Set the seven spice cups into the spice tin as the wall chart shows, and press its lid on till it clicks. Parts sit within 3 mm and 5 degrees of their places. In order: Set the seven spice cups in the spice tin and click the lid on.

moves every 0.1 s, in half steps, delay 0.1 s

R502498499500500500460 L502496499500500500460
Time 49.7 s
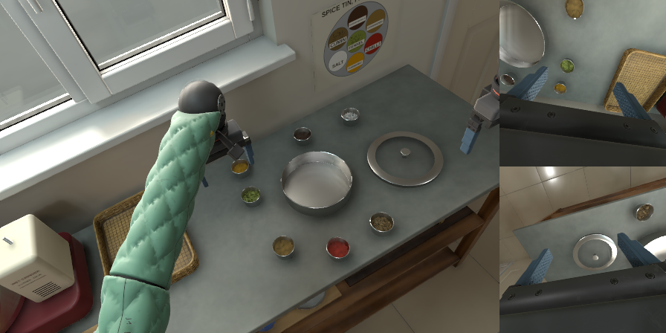C550 R601669389500600500410500457110e725632397 L455666383500600500410500457110e436627258

R493506496500500500460 L508504510500496500460
R480518491500498500460 L518518527500492500460
R466532488502496499460 L529534544500488498460
R454540485502496499460 L538544558502484499460
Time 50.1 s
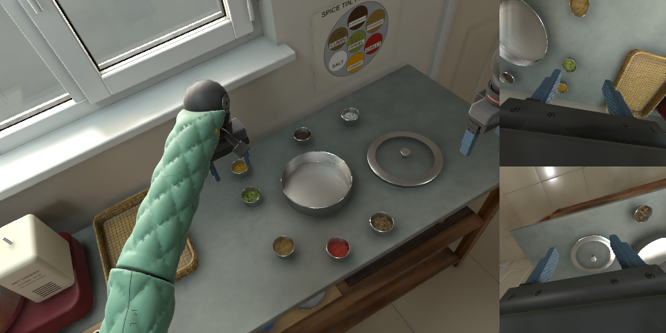C550 R598672388501600500410501456076e723633398 L457668387500600500411500454070e437627261

R447546481500498498460 L544550566502482499460
R445550479500498498473 L545550570502482499476
R446552477502496499500e427522520 L547552571502482499500
R444550476502496499500e430518518 L547550571502482499500
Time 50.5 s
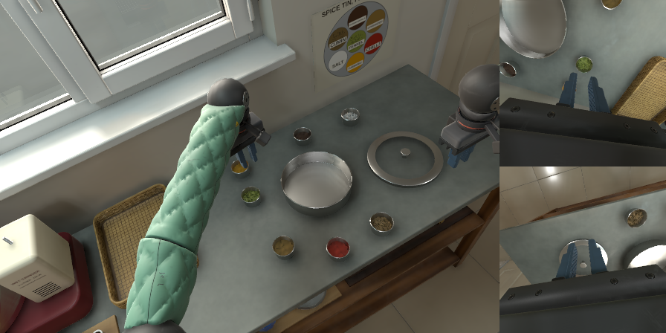C550 R586683385503600501411503455020e710637403 L466680402502600501419502442020e441631275

R442550476502496499500 L547554571502482499500
R443550478502496499500 L545552570504482499500e542526582
R443550480 L546554573504482499500e548526585
R445552479500496500500 L545550572502484499500
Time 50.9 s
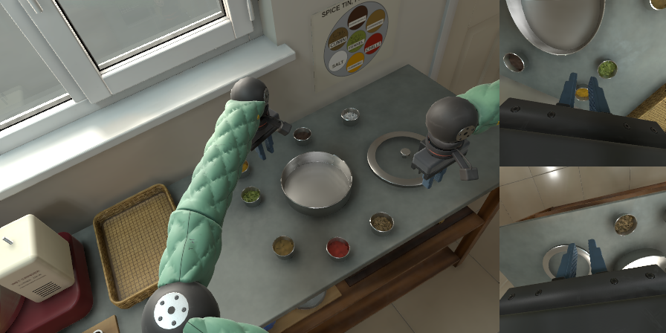C550 R573695380505600503412505452020e695641406 L476693418503600503427504431020e449636290

R443552478500496498500 L546554573502484499500
R442550478502496499500 L546554573504482499500
R442550478502496499500 L546552573504482499500
R442550478502496499500 L546554573502482499500
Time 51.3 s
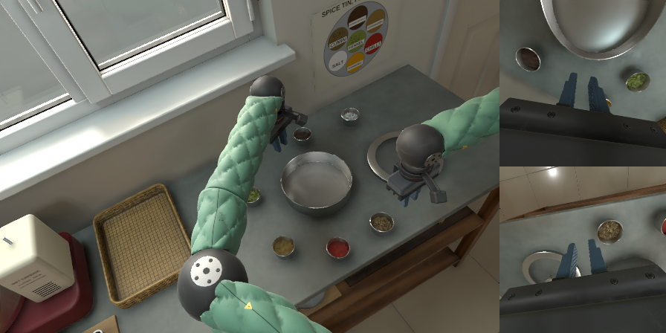C550 R560707376506600503414507450020e679646408 L486705435504600505437506422020e458641305

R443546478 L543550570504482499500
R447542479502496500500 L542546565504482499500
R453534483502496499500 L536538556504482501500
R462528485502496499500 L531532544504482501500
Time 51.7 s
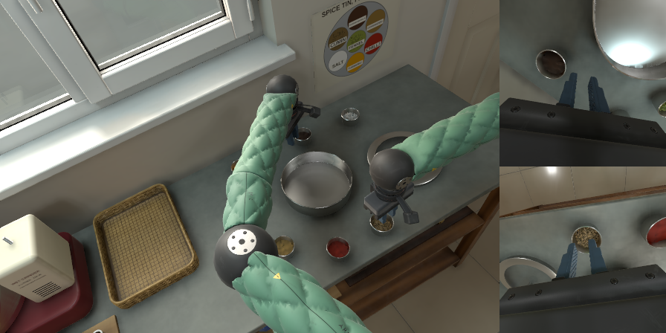C550 R547718372507600505415509447020e664652408 L495717450505600507449508415020e471648319

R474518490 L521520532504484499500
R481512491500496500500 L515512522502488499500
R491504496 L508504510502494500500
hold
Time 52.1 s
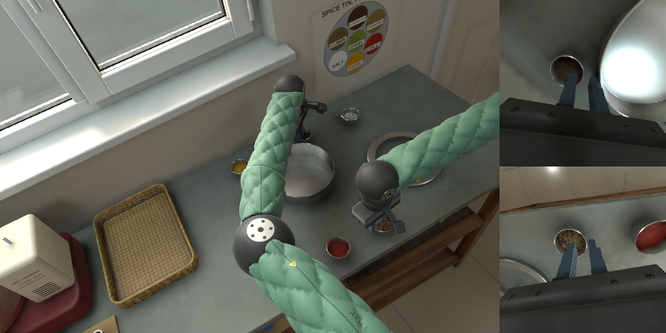C550 R541722370508600505417510445020e656655407 L498722457505600509458510410020e478652325

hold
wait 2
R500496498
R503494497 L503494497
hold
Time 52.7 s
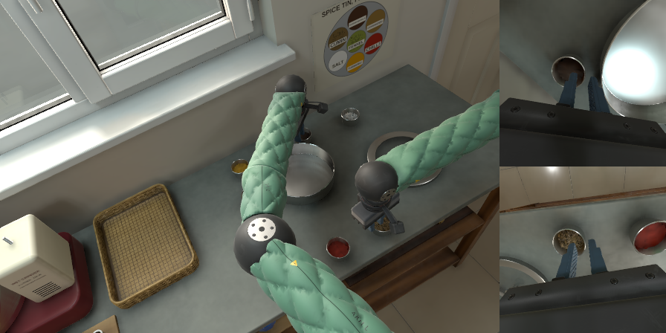C550 R541722370508600505417510445020e656655407 L499722457504599509458510410020e479652326

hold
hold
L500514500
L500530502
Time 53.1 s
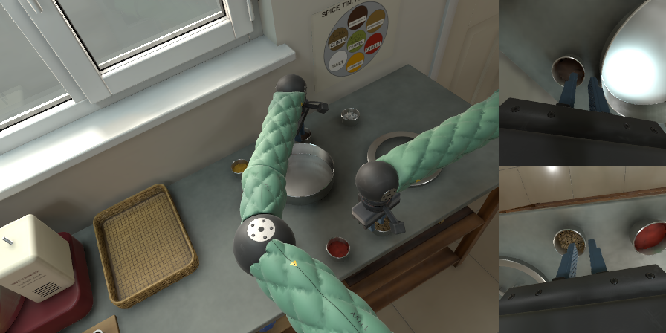C550 R541721370508600505417510445020e656655407 L499722457504599509458510410020e479652326

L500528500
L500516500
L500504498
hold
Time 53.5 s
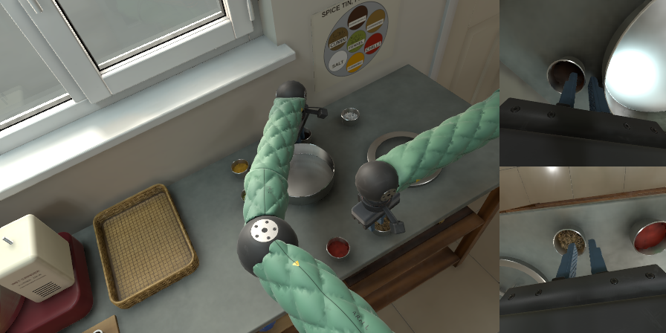C550 R541722370508600505417510445020e656655407 L499728457504599509458510410020e480655326

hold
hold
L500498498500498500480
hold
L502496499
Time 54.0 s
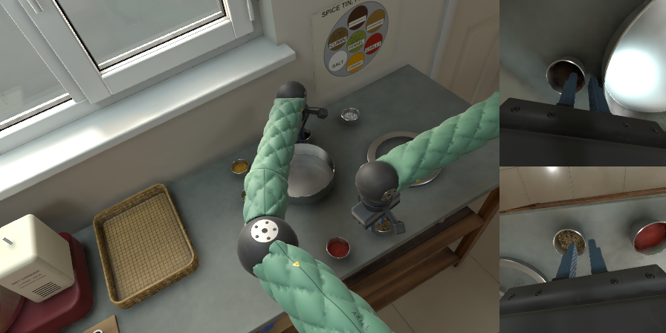C550 R541721370508600505417510445020e656655407 L499728457504599509458510410019e480655326

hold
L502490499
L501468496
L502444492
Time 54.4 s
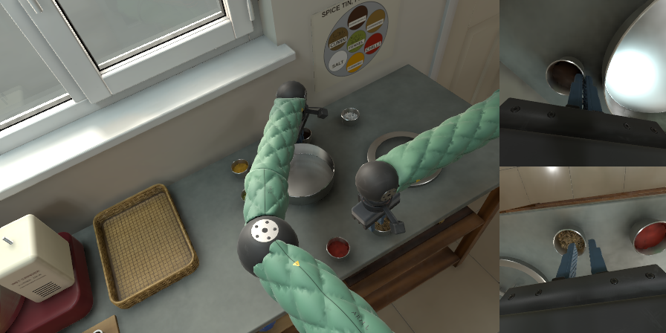C550 R541722370508600505417510445020e656655407 L499727457504599509459510409004e480655326

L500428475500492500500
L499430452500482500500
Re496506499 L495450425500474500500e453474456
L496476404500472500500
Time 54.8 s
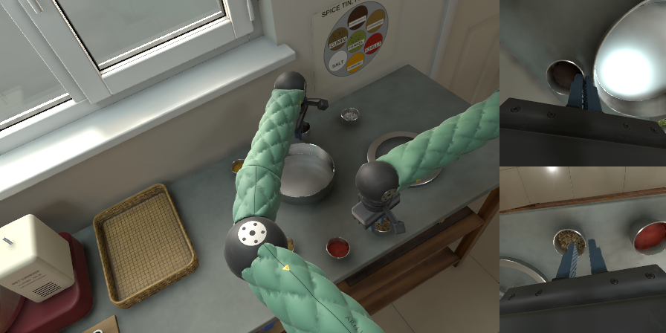C550 R541722370508600505417510445020e656655407 L498714452503599510465510407004e473648321

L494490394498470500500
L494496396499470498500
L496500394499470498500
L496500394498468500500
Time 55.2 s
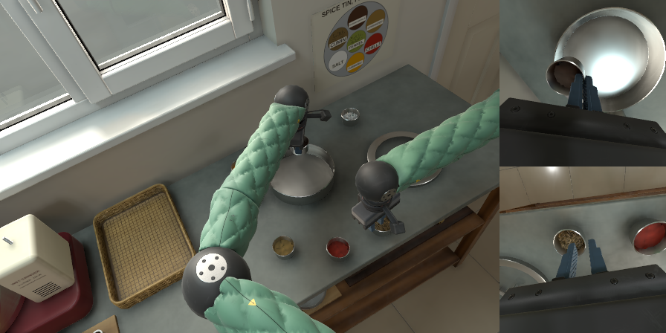C550 R541721370508600505417510445020e656654407 L497712431501599511486511402004e458643304

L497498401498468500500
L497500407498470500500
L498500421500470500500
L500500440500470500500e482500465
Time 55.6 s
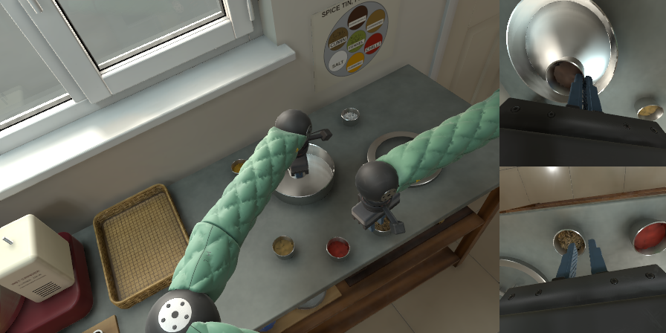C550 R541721370508600505417510445020e656655407 L495712409499599510509510401004e447642287

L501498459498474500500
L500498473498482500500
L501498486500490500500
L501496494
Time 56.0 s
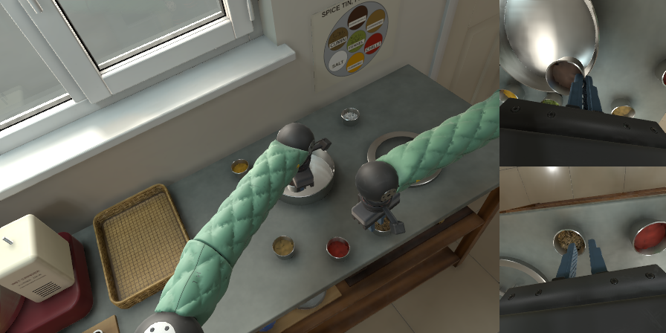C550 R541721370508600505417510445020e656655407 L494712399497599510528510404004e443641280

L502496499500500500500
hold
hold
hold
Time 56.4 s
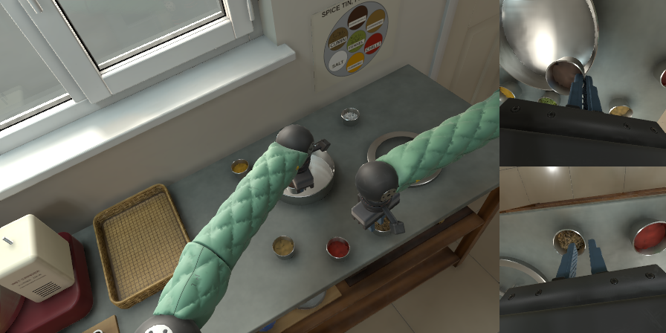C550 R541722370508600505417510445020e656655407 L494713399497599510529510405004e443641279

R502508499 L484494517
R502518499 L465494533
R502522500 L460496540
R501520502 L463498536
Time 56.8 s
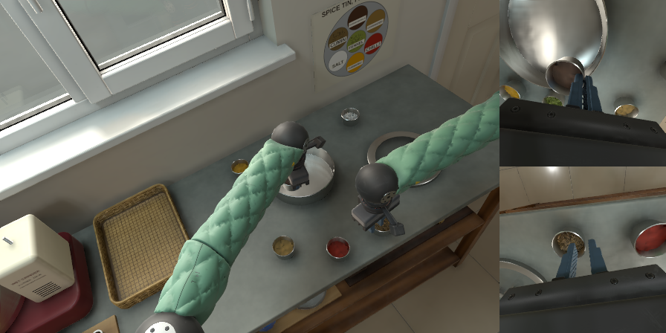C550 R541724370508600505417510445020e656656407 L490712402497600510529510405004e443642281

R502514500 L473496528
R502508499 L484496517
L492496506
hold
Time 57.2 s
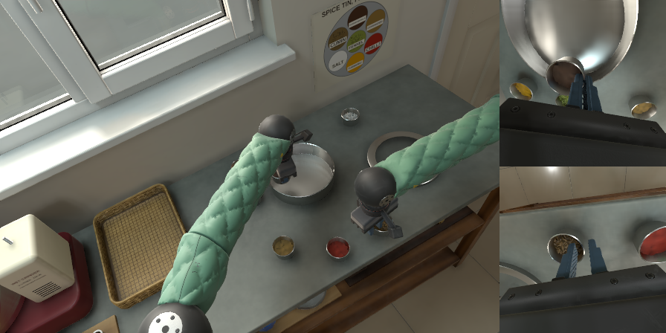C550 R541728370508600505417510445020e656658407 L484712409497600510529510405004e445642284

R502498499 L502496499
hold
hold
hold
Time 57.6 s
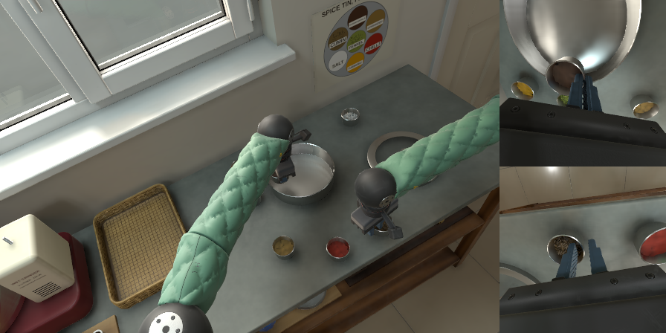C550 R541728370508600505417510445020e656658407 L483712409497599510529510405004e445642284

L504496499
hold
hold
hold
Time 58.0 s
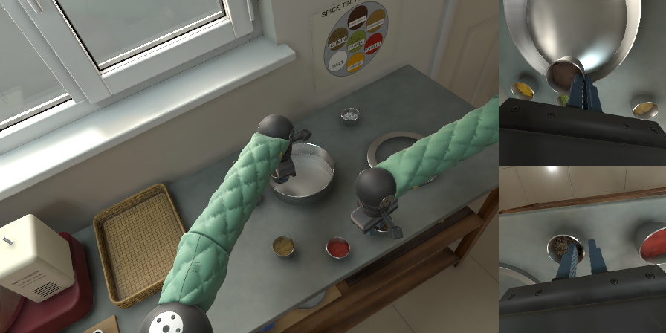C550 R541728370508600505417510445020e656658407 L484712409497599510529510405004e445642284

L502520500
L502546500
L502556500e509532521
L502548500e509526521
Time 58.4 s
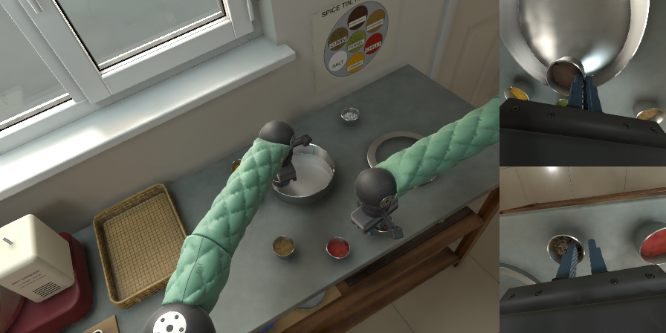C550 R541728370508600505417510445020e656658407 L484719409497600509529510405004e445645285

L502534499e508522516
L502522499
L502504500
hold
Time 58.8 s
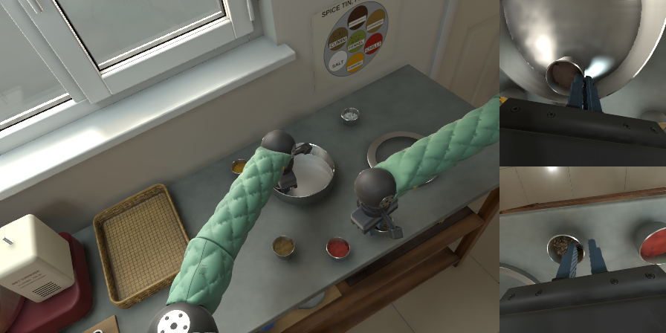C550 R541728370508600505417510445020e656658407 L483727410497599510529510405004e445648285

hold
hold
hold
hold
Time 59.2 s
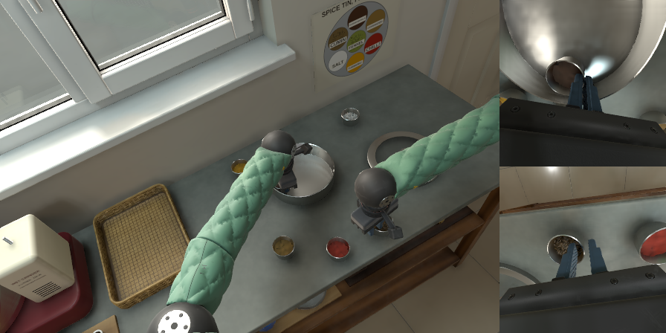C550 R541728370508600505417510445020e656658407 L483727410497599510529510405004e446648286

L502498499500500500516
hold
hold
hold
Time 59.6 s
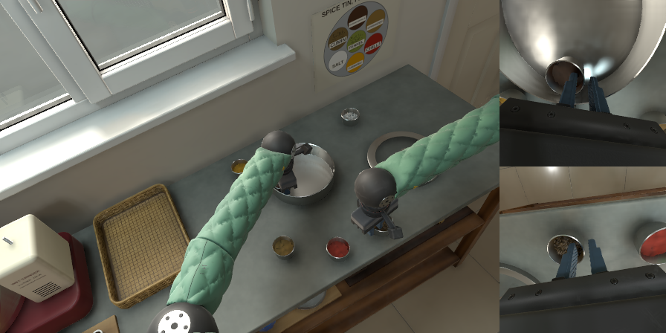C550 R541728370508600505417510445020e656658407 L483727410497599510529510405020e446648286

L502488499
L502460499
L498434500
L479436503496504499500
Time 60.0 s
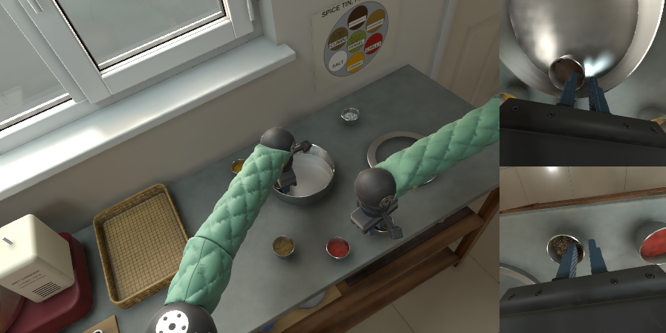C550 R541728370508600505417510445020e656658407 L483722410497599510529510405020e445647285

L455456506492506498500
L438480510490508498500
L427498512488510497500
L428512510488510497500
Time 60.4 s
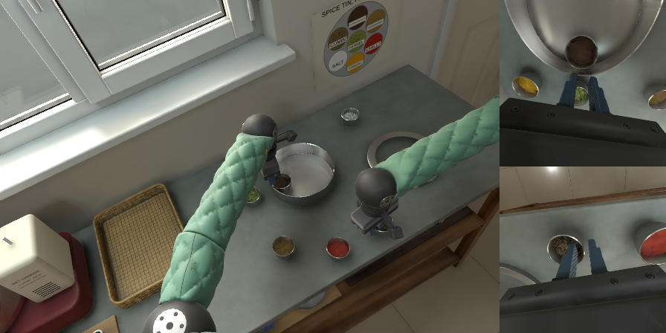C550 R541728370508600505417510445020e656658407 L472715412499600504524504403020e446644285

L437518508488510499500
L453520505488510499500
L464520504488510499500
L479516501490510500500
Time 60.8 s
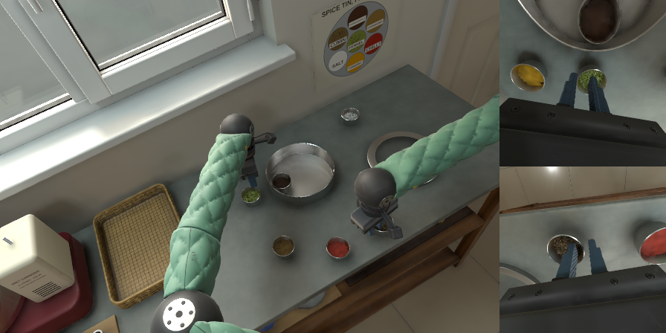C550 R541728370508600505417510445020e656658407 L459719414502600494517494402020e448646290

L488508499494508501500
hold
L500498498
hold
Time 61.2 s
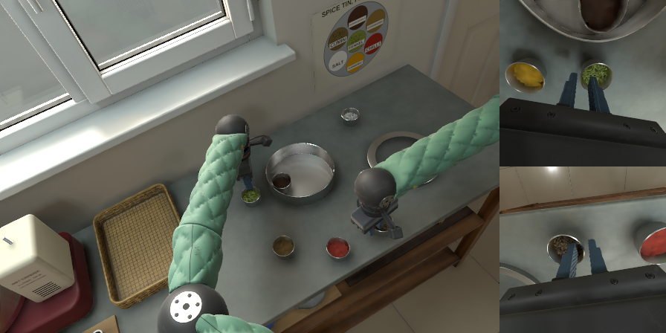C550 R541728370508600505417510445020e656658407 L456722414501600490512490401020e450648292

hold
L502512499e513510522
L503526497
L503526497
